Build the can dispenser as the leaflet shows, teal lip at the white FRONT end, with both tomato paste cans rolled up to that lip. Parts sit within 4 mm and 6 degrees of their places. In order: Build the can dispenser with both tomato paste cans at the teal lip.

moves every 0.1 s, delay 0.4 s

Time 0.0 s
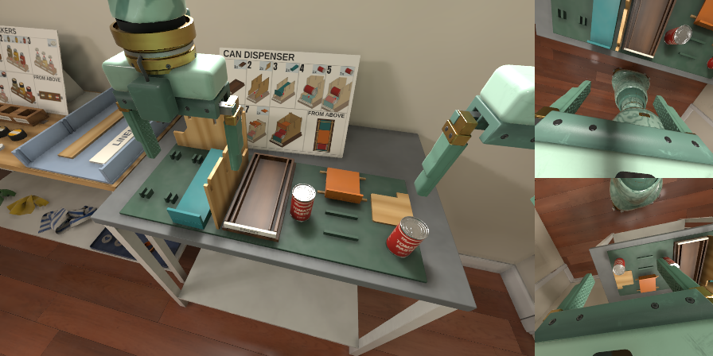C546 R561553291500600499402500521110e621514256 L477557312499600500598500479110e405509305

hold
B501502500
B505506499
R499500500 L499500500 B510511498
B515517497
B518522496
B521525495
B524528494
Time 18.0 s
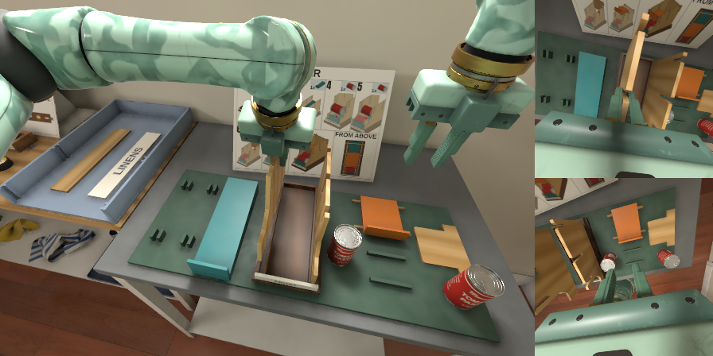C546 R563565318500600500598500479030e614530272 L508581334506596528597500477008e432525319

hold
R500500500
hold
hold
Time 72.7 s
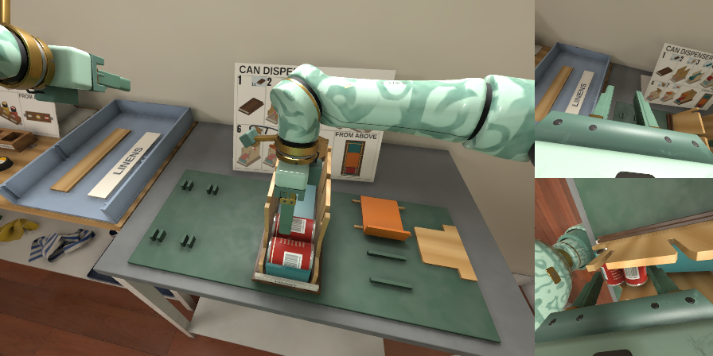C546 R512594315495597478520523595076e578532292 L435550356517557580598500479036e369538272

R556491517505498509500
R560506514505499507500
R560518510506500504500
R560526505506502501500
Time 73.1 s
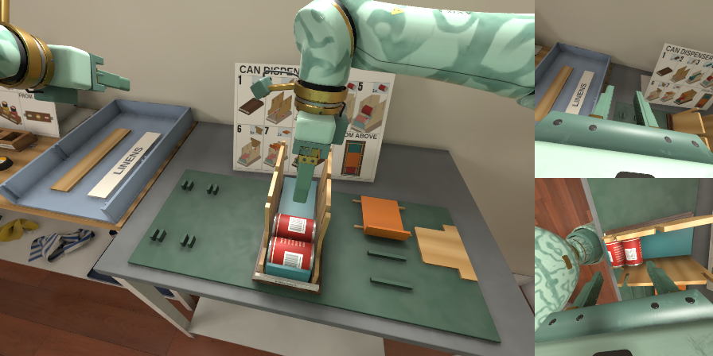C546 R519575318490597480518521596076e585523289 L435550356517557580598499479036e369538272

R559531500505502498500
R557534496504502496500
R556536493504502495500
R555538490503502494500
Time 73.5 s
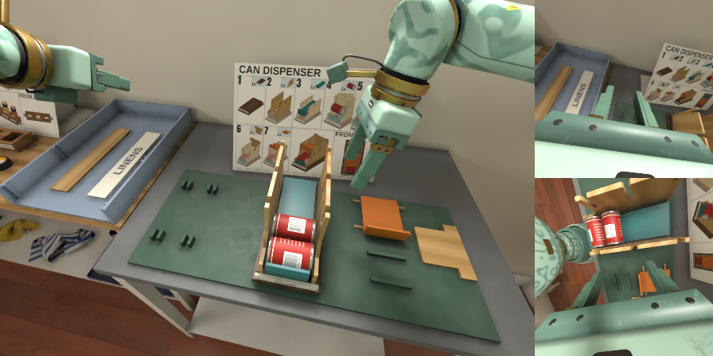C546 R543576323480597488514515598076e605526279 L435550356517557580598500479036e368538272

R554540488503502493500
R551540487503501492500
R547538487502501492500
R540533488501501493500
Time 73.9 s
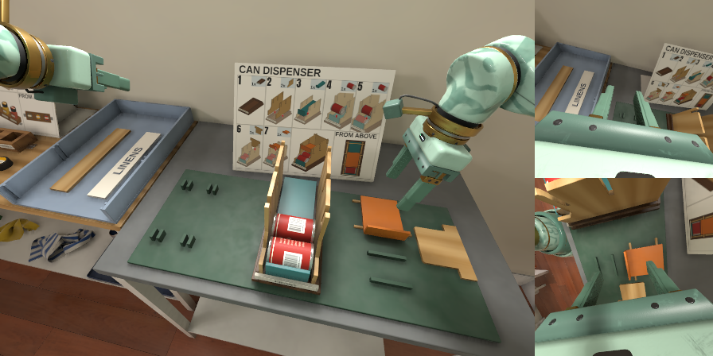C546 R567590322483598495518508598076e619532266 L435550356517557580598500479036e368538272

R532527489501501494500
R523520492501501495500
R515512495
R508505497
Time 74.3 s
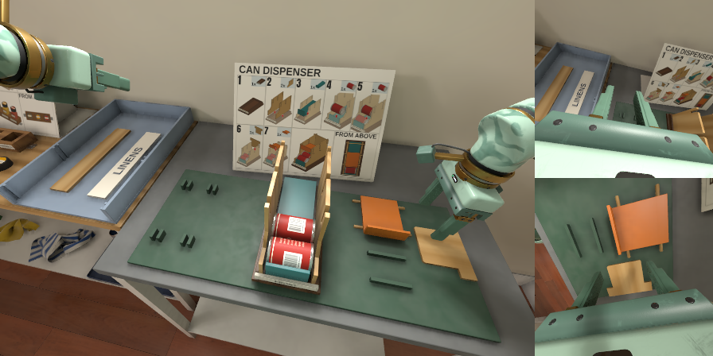C546 R589607316493600499520502598076e627539255 L435549356517557580598500479036e368538272

R502502499500500499500
hold
R499499500
hold
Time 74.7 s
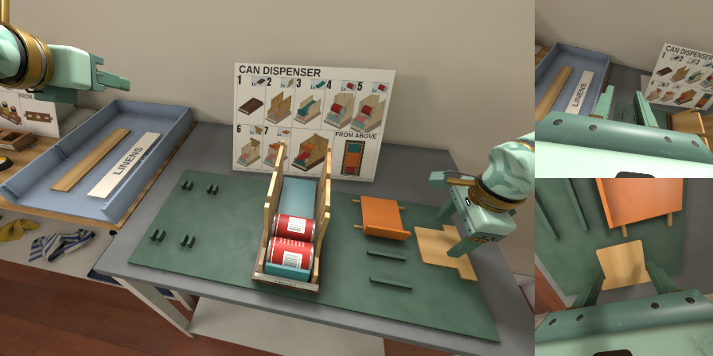C546 R599616313500600500521500598076e630542250 L435549356517557580598500479036e368538272

hold
hold
R500500500500500500534
hold
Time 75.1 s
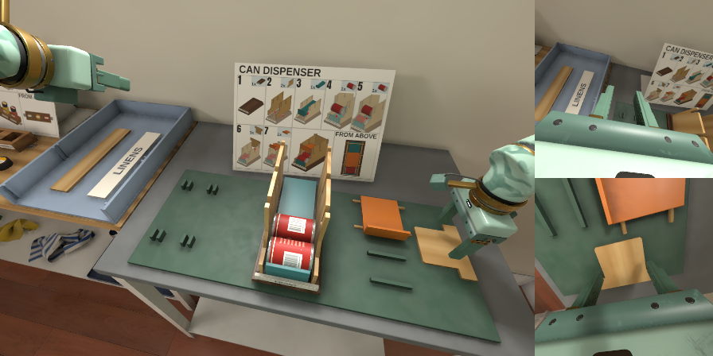C546 R600617312500600500521500598076e630542250 L435550356517557580598500479036e368538272

hold
hold
R499504499
R498512498
R497517498500499501500
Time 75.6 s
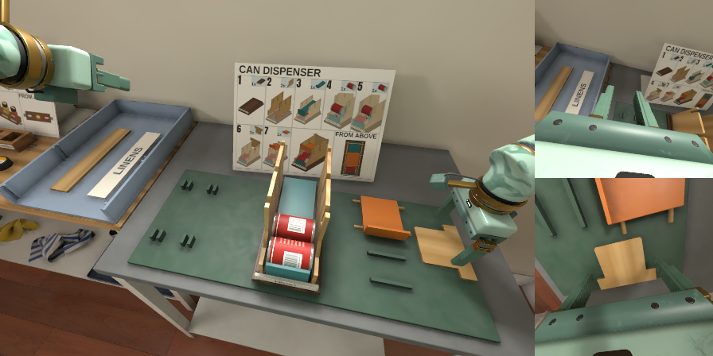C546 R600617312500600500521500598110e630542250 L435550356517557580598500479036e368538272

R497516498
R498513499
R499510499
R500508500
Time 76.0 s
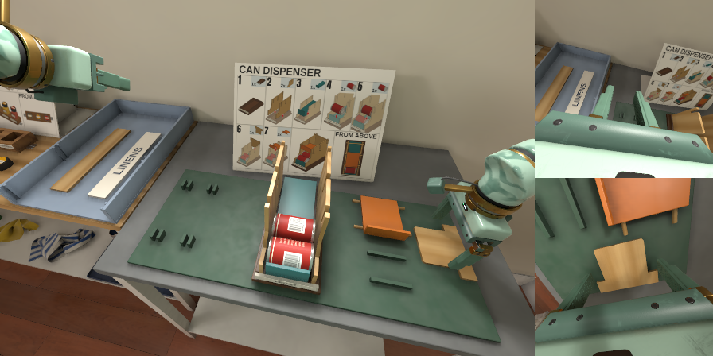C546 R599620312500600500521500598110e630543250 L435550356517557580598500479036e368538272

R500507500
R500505500
hold
hold
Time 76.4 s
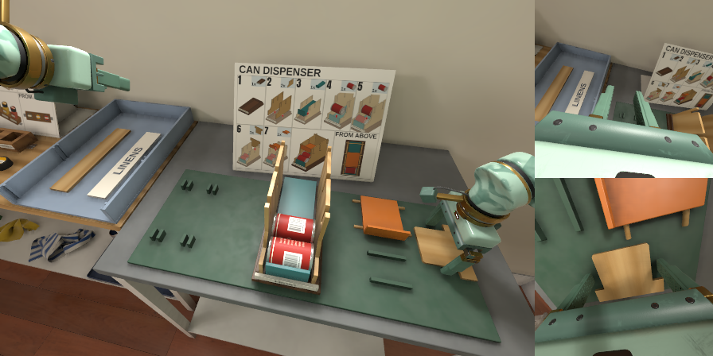C546 R599626312500600500520500598110e629546251 L435550356517557580598500479036e368538272

R500500500
R500499500
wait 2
R500500499500500500460
R500500499500500500460
R500499500500500500460
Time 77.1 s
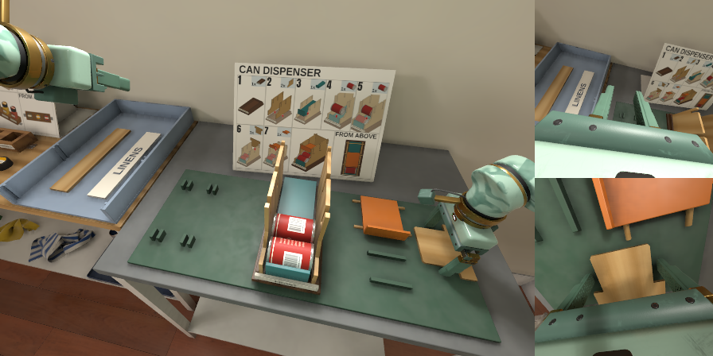C546 R599627312500600499520501598110e629547252 L435550356517557580598500479036e368538272

R500499500500500500490
R500499500500500500490
R500500499500500500490
hold
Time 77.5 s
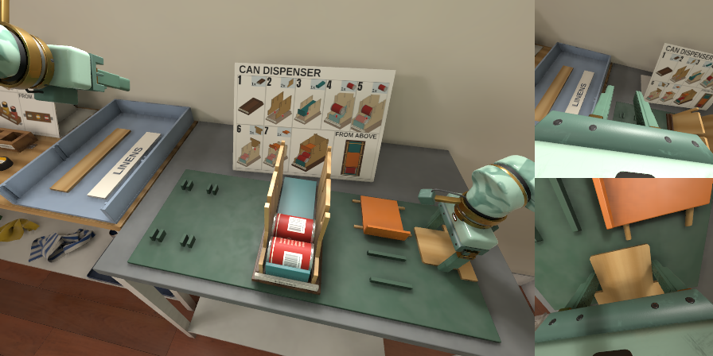C546 R599627312500600499520501598091e629547252 L435550356517557580598500479036e368538272

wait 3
R499488500
R497477500499501501500
R491470500496505506500
R482470501492510512500
R474471502489515517500
R468473503486517521500
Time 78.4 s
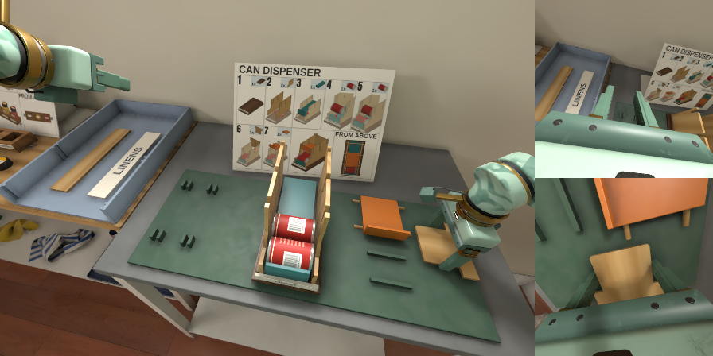C546 R598624312499600500520501598091e629546251 L435550356517557580598500479036e368538272

R467474503485519523500
R468475503485519523500
R469475503485519523500
R469474504485519524500
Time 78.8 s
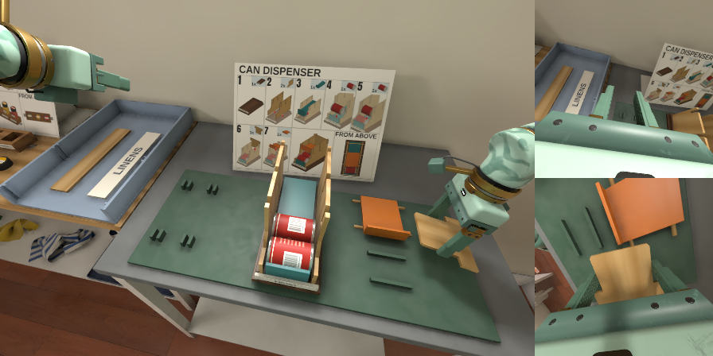C546 R590612313480597489535517592091e629543253 L435550356517557580598500479036e368538272

R470474505485520524500
R471475506485520523500
R472474506485520523500
R472474506485519523500
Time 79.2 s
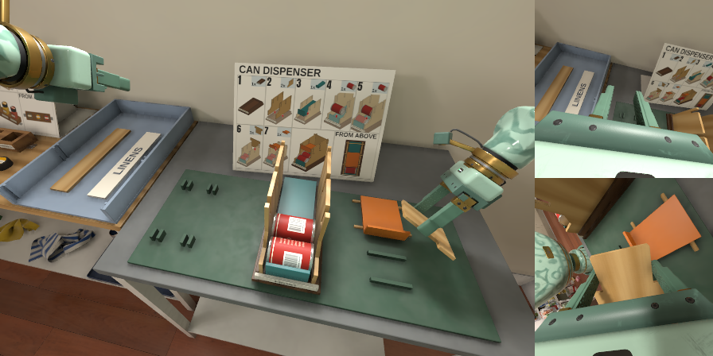C546 R577601315445581480547550573091e626545257 L435550356517557580598500479036e368538272

R473473507485520524500e503514490
R472472508485520524500
R473472509485520523500
R474473509485519522500
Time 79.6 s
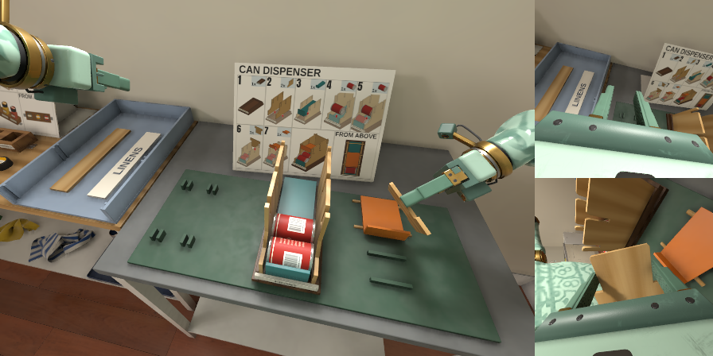C546 R564590318417554485543578546091e626551256 L435550356517557580598500479036e368538272

R477475508487517520500
R480478506490514517500
R485484505493511512500
R490490503495507507500
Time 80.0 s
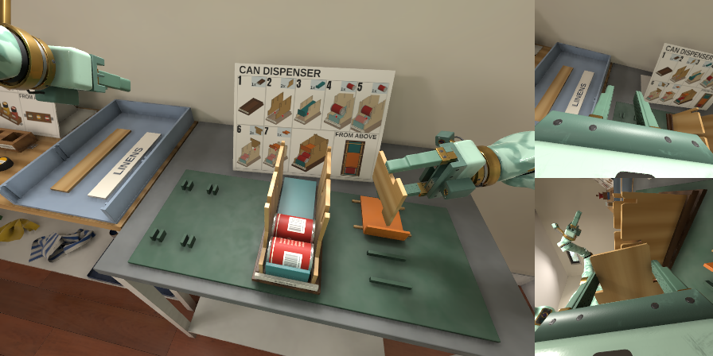C546 R553579322402521503522596517091e627558252 L435550356517557580598500479036e368538272

R496496501498503503500
R499499500
hold
hold
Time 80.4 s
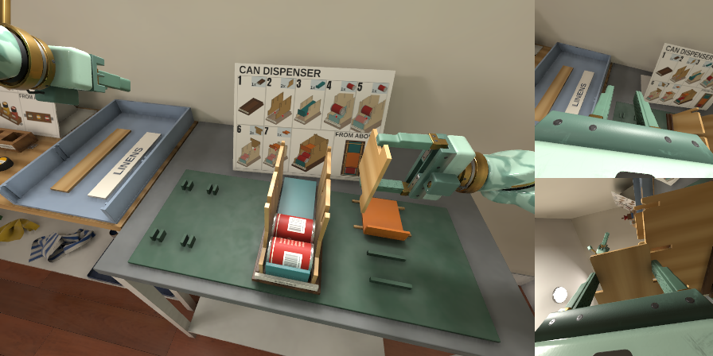C546 R545571325402502520502600501091e627563248 L435550356517557580598500479036e368538272

hold
R493492500
R485483502
R476472503500499500500
R472466505
R472466505500498501500
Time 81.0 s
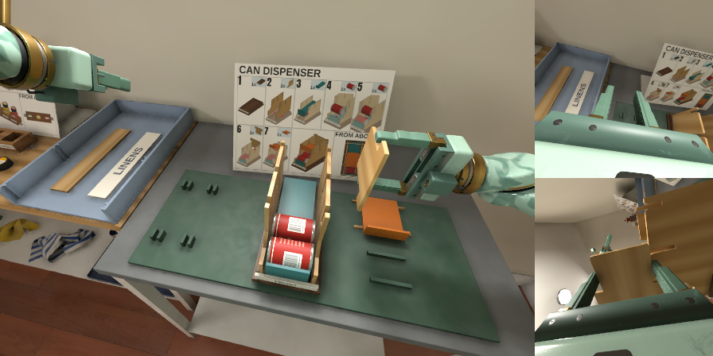C546 R545570325402500521500600500091e627563248 L435550356517557580598500479036e368538272

R476471504
R482479502
R488486501500500500500
R494492500
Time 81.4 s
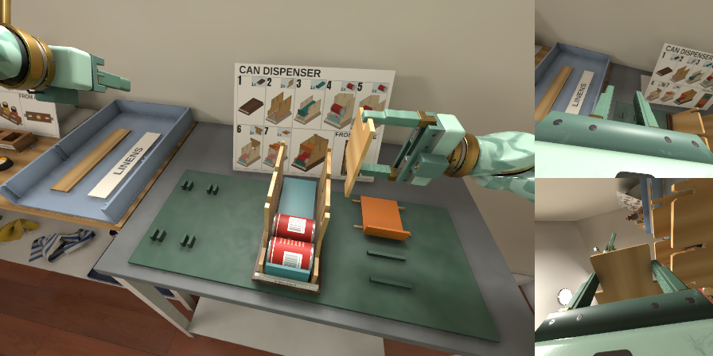C546 R536560327402500520500600500091e626560253 L435550356517557580598500479036e368538272

R499497500
hold
hold
hold
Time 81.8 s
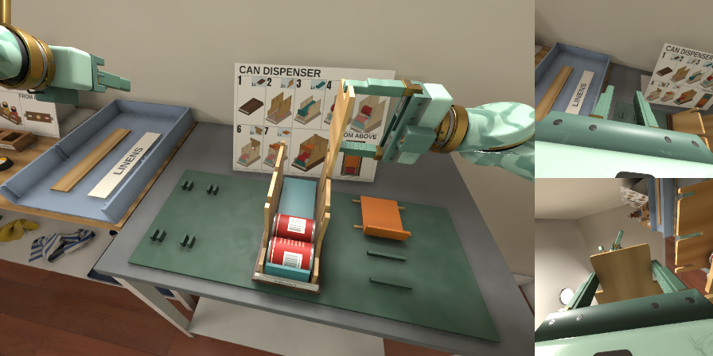C546 R528551328402500518500600500091e623557259 L435550356517557580598500479036e368538272

R494500501
R489500502
R487500503e495496509
R490499502e496496507
R495499501
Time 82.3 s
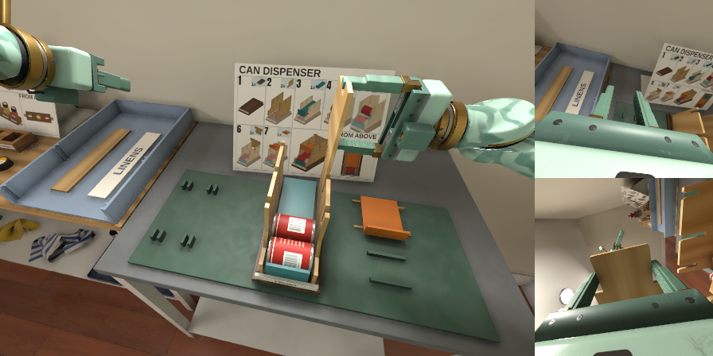C546 R527550328402500518500600500091e623556260 L435550356517557580598500479036e368538272

hold
R500500499
R500500499500499500500
hold
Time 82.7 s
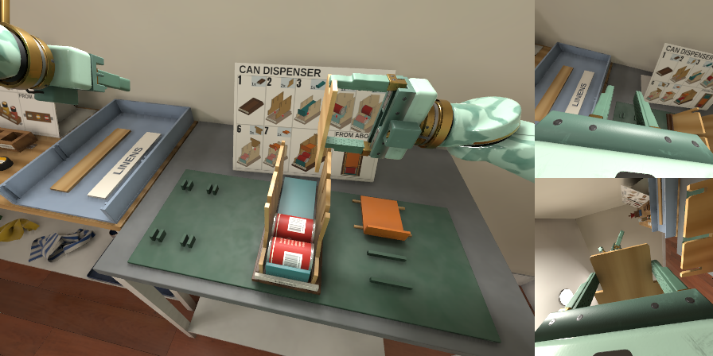C546 R523550330402500518500600500091e621555262 L435550356517557580598500479036e369538272

hold
R498499500
R497499500
R496499500
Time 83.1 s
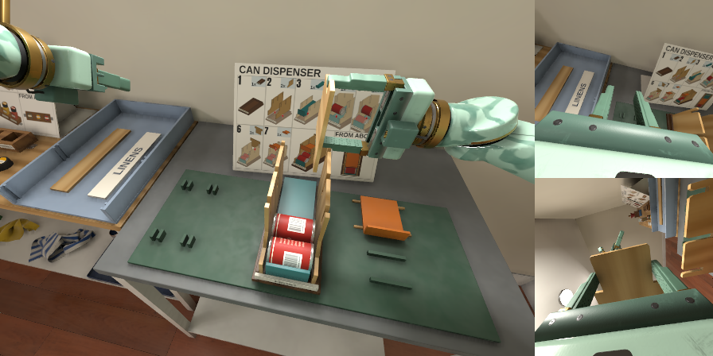C546 R523550330402500518500600500091e621555263 L435550356517557580598500479036e368538272

R496499500
hold
hold
hold
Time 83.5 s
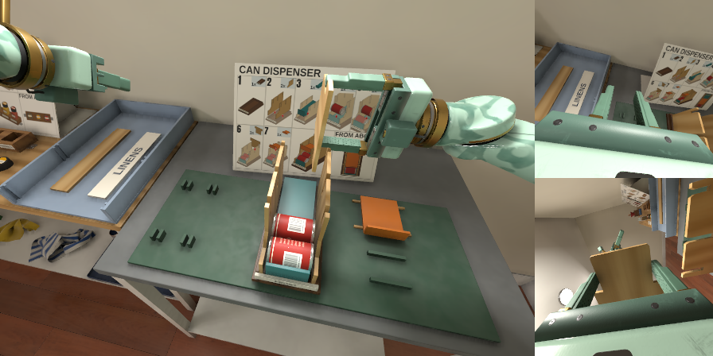C546 R522550330402500518500600500091e620555263 L435550356517557580598500479036e368538272

hold
hold
R499500499501501499500
hold
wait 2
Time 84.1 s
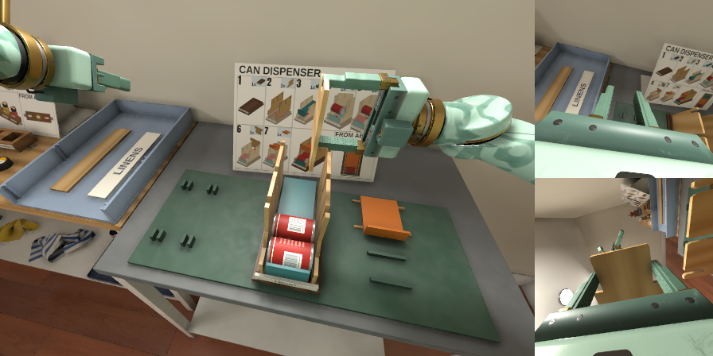C546 R521550330402500518500600500091e620555264 L435550356517557580598500479036e368538272

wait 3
R499499500499500500500
R499499500499499501500
R499499500
hold
hold
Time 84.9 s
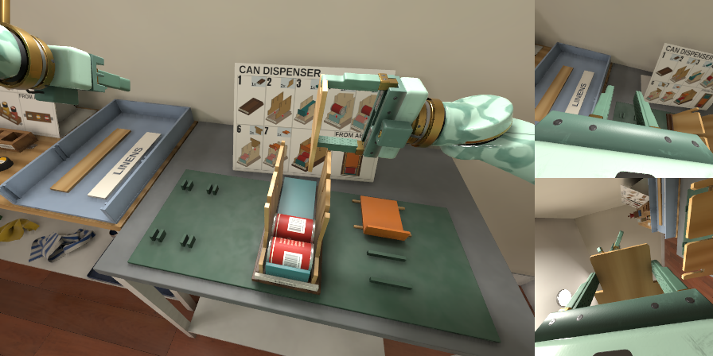C546 R521550330402501518501600501091e620555264 L435550356517557580598500479036e368538272

hold
hold
hold
R500500499
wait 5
R500499500500501500500
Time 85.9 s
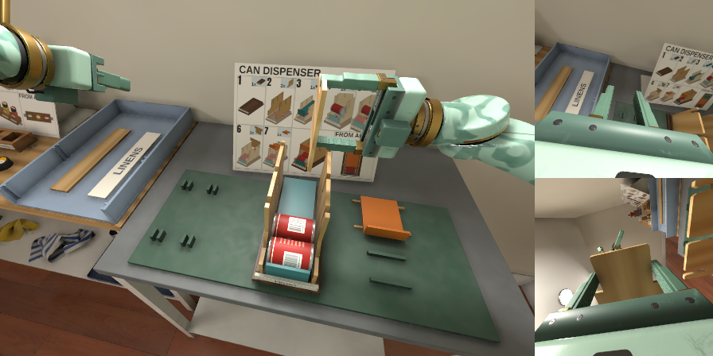C546 R520550330402500518500600500091e620555264 L435550356517557580598500479036e368538272

hold
hold
R500500499
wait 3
R500499499
R500499499500500499500
hold
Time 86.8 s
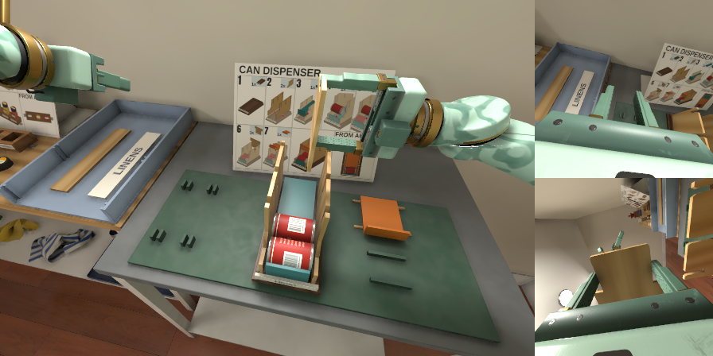C546 R520550330402500518500600500091e620555264 L435550356517557580598500479036e368538272

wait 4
R500499500501499501500
hold
hold
hold
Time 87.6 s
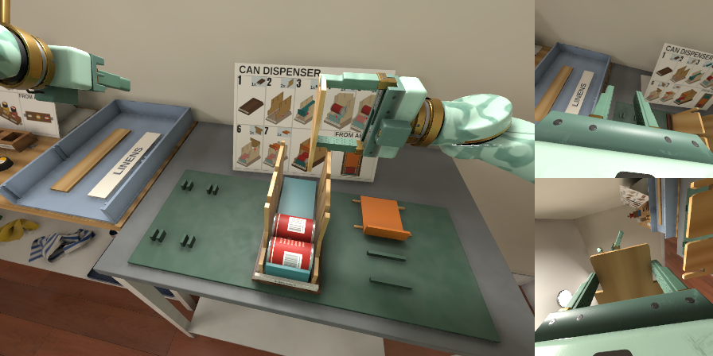C546 R520550330402501518501600500091e620555264 L435550356517557580598500479036e368538272

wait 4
R500500499
hold
hold
R500499499499500500500
hold
R500499499500500500500
hold
R500500500
